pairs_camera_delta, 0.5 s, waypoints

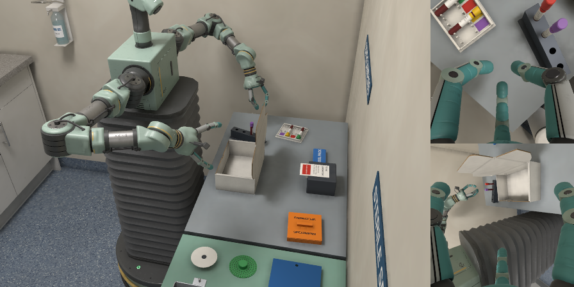R -38 1 1473, 54 9 83, -58 76 30, 142, tips 0 -82 147, 71 41 147, -71 41 147. L 209 -182 2080, 28 94 21, -56 33 -76, 30, tips 0 23 147, 20 -11 147, -20 -12 146. Base. Camera 1191, -4 -81 -58

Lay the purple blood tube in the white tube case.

R: position x=+0 y=+0 z=+0 thumb thumb_x=+0 thumb_y=+0 thumb_z=+0 index index_x=+0 index_y=+0 index_z=+0 middle middle_x=+0 middle_y=+0 middle_z=+0 | L: position x=-49 y=-13 z=+13 rotation rx=-23.2 ry=-28.0 rz=+5.0 grip=-1 index index_x=+0 index_y=+0 index_z=+0 middle middle_x=+0 middle_y=+0 middle_z=+0 | base forward=+0 left=+0 turn_left=+0.0
